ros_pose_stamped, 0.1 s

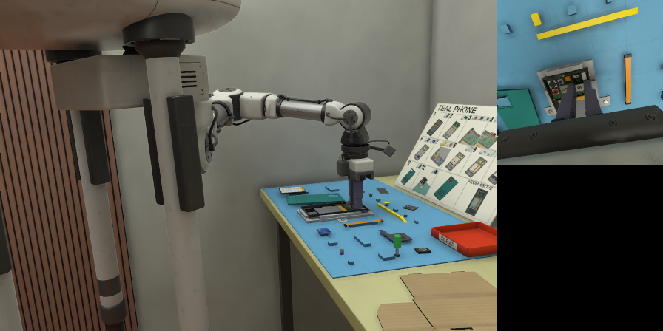R 647 -161 31, 1 0 -100, -60 -80 0, 14. Base. Camera -228 -652 346, 69 69 -20, 70 -72 -6
pose: {position: {x: 0.6467, y: -0.1609, z: 0.0310}, orientation: {x: -0.949, y: 0.314, z: -0.003, w: 0.001}}
gripper: {position: 0.0139}
base: {forward: 0.0000, left: 0.0000, turn_left: 0.000}

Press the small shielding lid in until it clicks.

pose: {position: {x: 0.6468, y: -0.1609, z: 0.0300}, orientation: {x: -0.949, y: 0.314, z: -0.003, w: 0.001}}
gripper: {position: 0.0289}
base: {forward: -0.0001, left: 0.0000, turn_left: 0.000}
